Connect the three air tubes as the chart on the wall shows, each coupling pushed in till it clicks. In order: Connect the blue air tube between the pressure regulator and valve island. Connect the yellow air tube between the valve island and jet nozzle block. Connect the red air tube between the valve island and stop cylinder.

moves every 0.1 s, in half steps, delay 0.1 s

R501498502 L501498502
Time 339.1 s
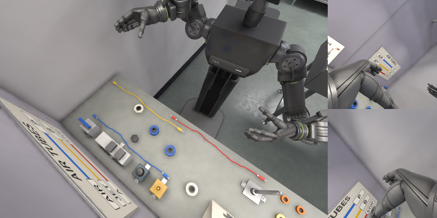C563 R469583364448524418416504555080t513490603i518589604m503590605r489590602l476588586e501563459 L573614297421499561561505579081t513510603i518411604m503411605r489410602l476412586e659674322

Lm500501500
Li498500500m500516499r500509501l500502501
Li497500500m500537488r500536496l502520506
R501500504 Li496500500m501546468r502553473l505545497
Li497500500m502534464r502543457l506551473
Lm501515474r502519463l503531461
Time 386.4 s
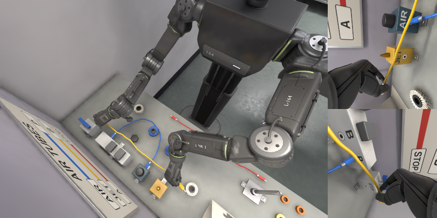C563 R417680327450573546432500426000t512530605i513548606m505537556r492535550l482534545e484651393 L513681253544573448577500564000t513469604i513451605m506463557r492465550l482466545e571603273

R536482503500460500500 L508482524500532500500
R541480503500456500500 L510480528500538500500
R543480501500454500500 L510480528501540501500
R544480500500452500500 L508480527501542501500e528468482
R543480501500450500500t501509498i501491497 L508480527503542500500
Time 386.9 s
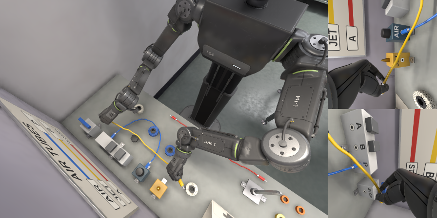C563 R424677326439573530456500410000t512530605i513548606m505537556r492535550l482534545e483651404 L513677258530574439590500544000t513469604i513451605m506463557r492465550l482466545e576599270

R544480502500450500500t501510497m500501499 L508480527501542499500
R544480502499452501500t501511497i502490496r499501499l500501499 L510478528501542499500e540484483
R543478501499452501500t501512496i502488496m500501498 L508480529500542500500e553496481
R543478501500452500500m500500498r500501498l500501499 L508478527501542501500e561502480
R543478501500450500500m500500498l500501499 L510480525501542501500e562506483
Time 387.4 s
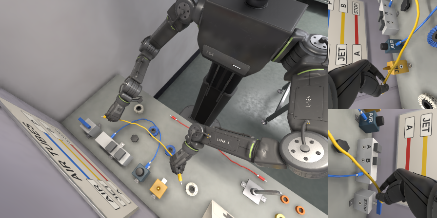C563 R432673326432573507489500401000t512531605i513548606m505538555r491535549l482535544e479647417 L514673263511574433599499515000t513469604i513451605m506463557r492465550l482466545e583593266

R541480503500450500500 L510480525500544500500e563504485
R541480503499450499500 L510480525500544500500t501496499i501505499e560504488
R540480504499452499500 L508478527500542500500t501495499i501506499m500500499e556498489
R540480501500452500500 L508478527501542501500t501494498i501507498r499499499e549488491
R540480501500452500500 L507478525501542501500i500505498m500500498e539478493
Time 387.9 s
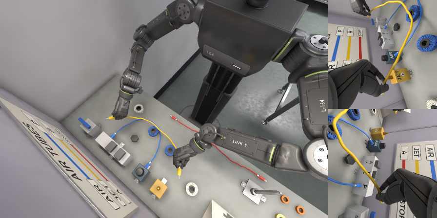C563 R441669325433573484523500403000t512531605i513547606m505538553r492536548l482535543e472637427 L514669268490574433599499485000t513469604i514451605m506463556r492465550l482466545e596594263

R538480500500450500500 L508482524501542501500t500496499i500504499m500500499
R537480501501450499500 L508484521500542500500t500497499i500503499
R535482500500450500500 L506492520501542499500m499500501r500501501
R535486500500452500500 L504498517501540499500l501500501
R532496497499454499500 L498516511503540500500m500500502
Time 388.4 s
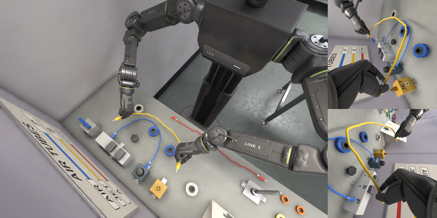C563 R449666324443573462555500417000t512531605i513547606m505538553r492536548l482535543e464624432 L515666273471574439590499457000t513469604i513451605m505463556r491465550l482466545e603590262

R525510493499456499500 L494534503501536501500
R515536484500460500500 L490556493501528501500
R503562476500468500500 L487572485500518500500
R495582471500478500500t501509497i501491497 L484582479
R486592471t501508498i501492498m500500501r500500501l501499501 L483584477
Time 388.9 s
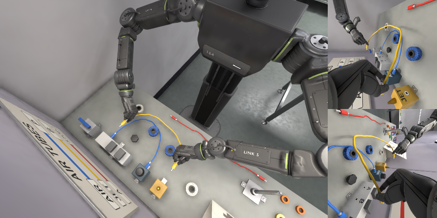C563 R453672321456573448576500435000t512531605i513548606m505538553r492536548l482535543e460618429 L512675273459575447579500439000t513469604i513451605m506463557r491465550l482466546e604595262

R483594471t501509497i501491497m500500502 L483582477t501495499i501505499m500500499
R483590474t501510497i502490496 L486578479t500494499l500500499
R485580478t501512497i502489496m500499500 L488566481t500494498i501506498m500500498r500499499
R489564482t501512496i502488496m500500499r500500499l500500499 L491554486t500492497i501508497m500500498r500499498l500500498
R494540489m500500498 L494534492m500500498
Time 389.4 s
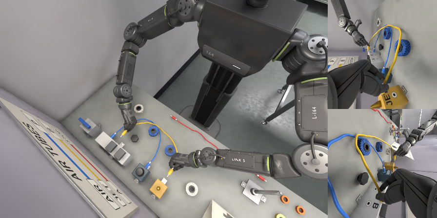C563 R449690315458573446579500438000t512531605i513548606m505537555r492536549l482534544e463629420 L508691268459575448579500438000t513469604i514452605m506463556r491465550l482466545e601609266

R497520494l500501499 Lt500495499i501505499
Rt501509497i501490497 Lt500497499i500503499
Rt501507498i501492498m500500501r500500501l500500501 Lm500500501r500500501l500500501
Rm500500503l500499502 Lt500496499m500500502
Rr500499502 Lr500501502l501500502
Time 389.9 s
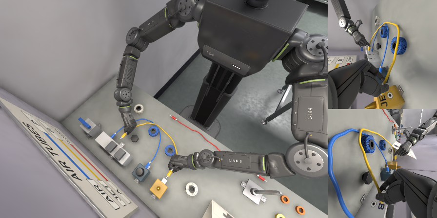C563 R448694314458573446579500438000t512530605i513548607m505537554r492536548l482535544e465633417 L508695267459575448579500439000t513469604i513451605m506463555r491465549l482466544e600614267

Rt501508498
hold
L500498500
hold
hold
hold
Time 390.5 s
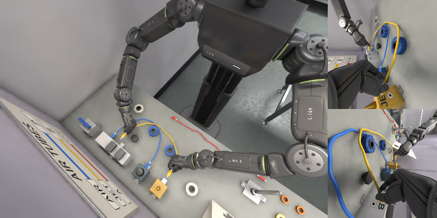C563 R448694314457573446579500438000t512530605i513548607m505537556r492535550l482534545e465633417 L507695267459575448579500439000t513469604i513451605m506463556r492465551l482466546e600614267

R500512497501500499500 L500512497500502500500
R497526494503500497500 L497528494
R495538490504498496500 L497540492501504499500
R491540489 L495542490
R491530486504498498500 L492532488
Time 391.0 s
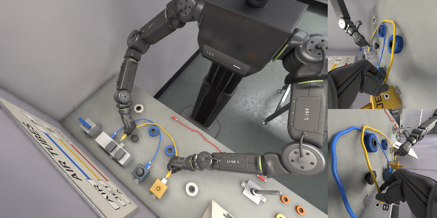C563 R448699312459574447579499438000t512530605i513548607m505537556r492535550l482534545e466635414 L506699266459575448578500437000t513469604i513451605m506463556r492465551l482466546e599617269

R491518486 L492520488
L495508490
R498502496
hold
hold
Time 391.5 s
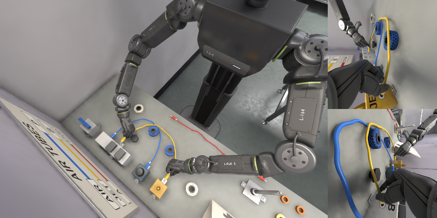C563 R446702310460575448579500439000t512530605i513548607m505537556r492535550l482534545e468638409 L505703264459575449578500437000t513469604i513451605m506463556r492465551l482466546e598621271

hold
R500500500497502500500 L500500500496502504500
R497502497496502502500 L500502497492502509500
R494502495 L498502493492502509500
R493500490 L497500489
R493498490499498501500 L494498489
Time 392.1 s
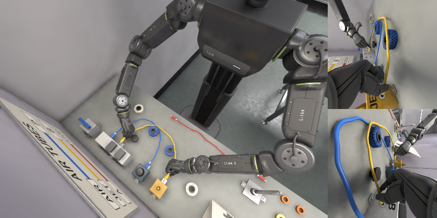C563 R445703310459574447579499438000t512530605i513548607m505537556r492535550l482534545e469639409 L505703263456573447577500436000t513469604i513451605m506463556r492465551l482466546e600624272

R491498489500496500500 L493500490499502501500
R492498488500492500500 L491498489
R492496488500492500500 L492498488500504500500
Rt501510497i502491497m500499501 L494498489
Rt500511497i502490497m500499500 Lt499495499i501505499
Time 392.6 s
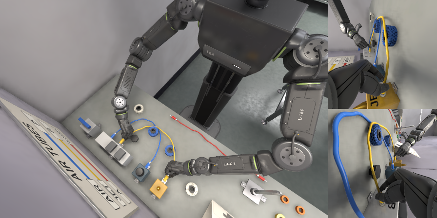C563 R444703308461574445581499441000t513530605i513548607m505537556r492535550l482534545e469639405 L503703262454571447576501435000t514469604i513451605m506463556r492465551l482466546e599626273

Ri502489496m500500499 Lt498494498i501506498r500499499l500500499
Rt499512496i501488496r499501499l500500499 Lt498493498i501507498m500500499
R494498495t499513496i501487495m500501498r499501498 Lt499492497i501508497m500500498r500499498l500500498
Rl500501498
R493498493t500517494i503482493 L497498494t500487495i502513495r500500498l500499499
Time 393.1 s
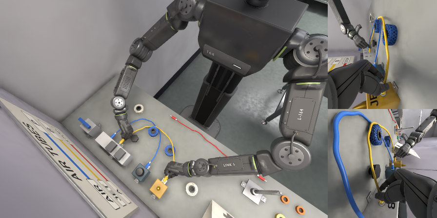C563 R444703308462574445582499442000t514531605i513548607m505537555r491535549l482534544e469639404 L503703261454572448576501434000t514468604i513452605m506463555r492465550l482466545e598626273

R491498489t500521492i504478491m500500499 L495500490t500484494i503516494m500500499l500499499
R490498488t500521491r500501499 L494500489t500484493i503516493r500499499
R490498488500500500500m500500499 L492500485497500500500m500499499r500499499
R487498488m500500499 L492498485i502516493
R484498485501500501500 L491498481
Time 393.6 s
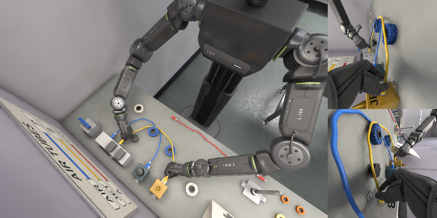C563 R443703307462574445582499442000t515532605i514548607m506538554r491536547l481535543e469639403 L502703260454572448575500434000t515467604i514452605m506462554r492464547l482465543e598626273

R484500482 L489500479
R482498481 L487500482t498489496i496511495
R481500480500502500500 L485500481i495510495
R478500480 L484502479i496512495
R476500478 L483500477i499513494m500500499
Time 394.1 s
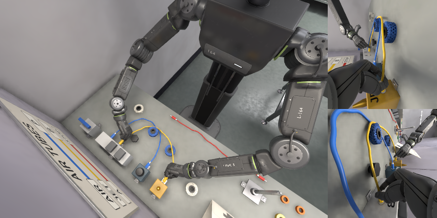C563 R443702306462575446582500443000t516532605i514548607m506538553r491536547l481535543e469639401 L503703259454571447575500434000t516462602i517455604m506462553r492464547l482465543e596626274

hold
hold
hold
L491492481
R484502485499502501500
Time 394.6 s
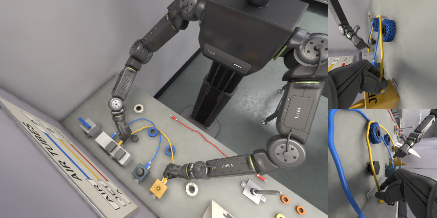C563 R442702306463576446582500443000t516533605i514549607m506538553r491536547l481535543e469639400 L501704258454571447575500434000t518461602i514455604m506462552r492464547l482465543e595627275

Li503514494
hold
L492494485500498500500t497493497i501511496
R487502488 L495496490t498497499i498504498
R488502489 L497496494t499500500i498500500
R490502493 L500496497t499501500i499500499
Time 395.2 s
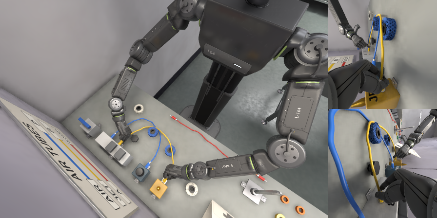C563 R442702306463576446582500443000t516533605i514549607m506538553r491536547l481535543e469639400 L501704258454571447575499434000t519461602i516453605m506462552r492464547l482465543e595627275

R493500496 L501496499t499502500i499500499
L503496500t499503500i500500499
R491500495499500501500 Lt498508501i499496500m500500502r500501501l500500501
Lt496512502i498493500m500501505r500500503l500501503
Lt496511502i498492500m500502506r500502505
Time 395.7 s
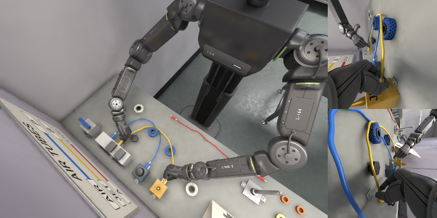C563 R442702306463575446582500443000t515533605i514549607m506538553r491536547l481535543e469639401 L501703257454571447576499435000t519466603i515448605m506462553r492464547l482465543e596626274

R493500493 L500496506501496499500t496508501i497493499m499501506r500501503l501502504
L500496511504494498500i498498500m499500505r500502503
L501494514504492498500t498503500i500501500r500501503l500500502
L504494517504492498500i501503500l500500501
Lm500500501r500500502l500500502
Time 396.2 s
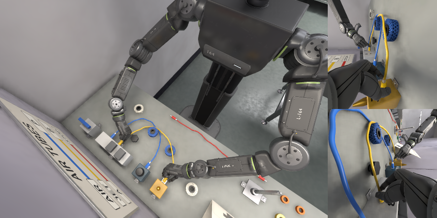C563 R442702306463575446583500444000t515533605i514549607m506538553r491536547l481535543e469639401 L502703259456572446577500437013t513478604i512440605m505464561r492466553l482467548e596624273

hold
L500500503m500500501
hold
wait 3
L497502500
hold
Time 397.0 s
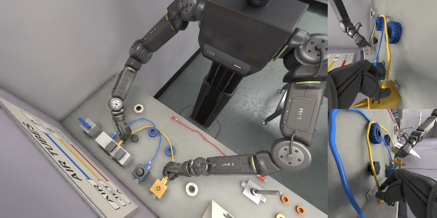C563 R442702306463575446583500444000t515533605i514549607m506538553r491536547l481535543e469639401 L502702260458573446579500438013t513479604i513442605m505464562r492466555l482467550e596623272

hold
hold
hold
L501498501t500495500i500503500
L502498504
L503498503501498499500i500503500
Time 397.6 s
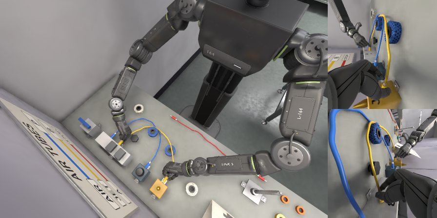C563 R442702306463575446583500444000t515533605i514549607m506538553r491536547l481535543e469639401 L502702260458573446579500438011t513477604i513443605m505464562r492466555l482467550e596623272

Lt500496500i500503500
L500500500t500496500i500503500
L500500500500500500500t500496500i500503500
Lt500496500i500504500
Lt499501500
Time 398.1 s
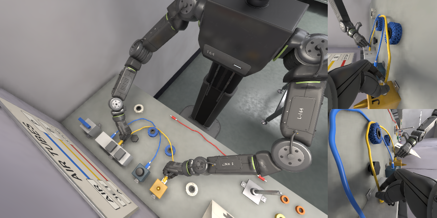C563 R442702306463575446583500444000t515533605i514549607m506538553r491536547l481535543e469639401 L502702261458573446579500439003t513471605i513447605m505464562r492466555l482467550e596623272

Li500504500
Lt500494498i500503499
L499500499t500491498i501506498m500500497r500500498l500500498
Lt500491498l501500498
Li501506498r500500497
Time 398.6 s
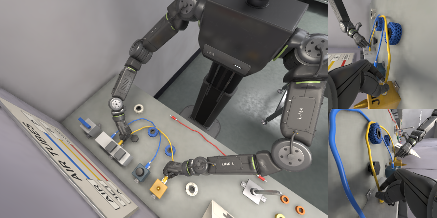C563 R442702306463575446583500444000t515533605i514549607m506538553r491536547l481535543e469639401 L502702261458573446579500439000t513469604i513450605m505463561r492466554l482467549e596623272

Lm500500497l501500498
L499500499499504501500i501507498r500500498
L500502497494510503500t500492497i501508497m500500497r500500498l500500498
L500504494493512505500t500490497i502509497m500500497r500500498
L498504490t500489496i502510496r500499498l500499498
L495502487t500487495i502511496
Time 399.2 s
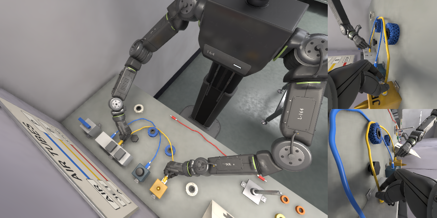C563 R442702306463575446583500444000t515533605i514549607m506538553r491536547l481535543e469639401 L502702261455571446576500435000t514469604i514451605m505463556r492467550l482467546e597624273

L494500486t499486495i501512496
L491500483t499486495i501513495m500499499r499499499l500499499
L491500481t499489496i501511496
L489500476t498494498i501506498m500500501
L490500475r500500501l500501501
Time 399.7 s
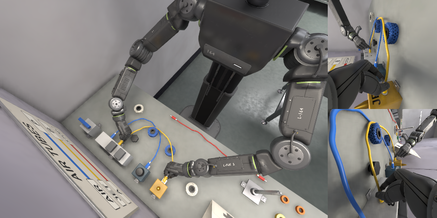C563 R442702306463575445583500443000t515533605i514549607m506538553r491536547l481535543e469639400 L502702260454571447575500434000t516467604i514450605m505462554r491465549l482465544e597625273

L490500475
L489502479m500500502r500500502l500501502
hold
hold
hold
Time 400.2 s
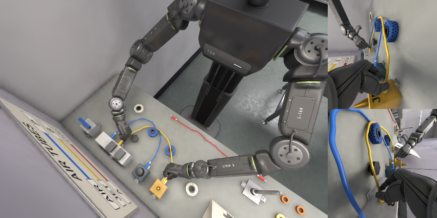C563 R442702306463575445582500443000t515533605i514549607m506538553r491536547l481535543e469639400 L501702259454571447575500434000t517468604i514449605m505463557r491465551l482467546e596625273

R496500499 L498500490
R500500503 L503500497497500500500
R503500508 L507500501497502500500
R506500511499502501500 L510500507
L510500507
Lt499494498
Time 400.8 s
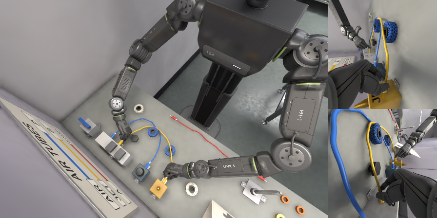C563 R442703306462575445582500443000t512533604i514549607m506538553r491536547l481535543e469639402 L502702259453571447574499433000t515467604i514449605m505463557r491465551l482467546e598625273

Lt499493498i501509498
R505496507 Lt499492497i501510497m500500499
Lt500491497i502512496r500500499l501499499
Lt500490496i502513495
Rt503516494i503480492 Lt501492497i502511496
R503496503t502504498i501492496m500499504r500500501l500500501 L503498500t500501499i501503498m500500502r500500502l500500501
Rt501490500i499506498m500498507r500499504l500499504 Lt499511501i499495500m500501504r500500503l500500503
